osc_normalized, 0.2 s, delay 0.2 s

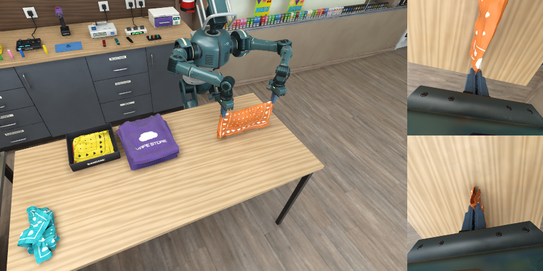R 550 -173 192, 0 -1 -100, -100 0 0, 2. L 547 178 190, 1 0 -100, -100 0 -1, 2. Base. Camera 1435 -766 1102, -61 33 -72, 42 90 6

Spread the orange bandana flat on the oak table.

[-0.109, 0.003, -0.108, 0.000, 0.000, 0.000, 1.00, -0.105, 0.000, -0.104, 0.000, 0.000, 0.000, 1.00, 0.000, 0.000, 0.000]
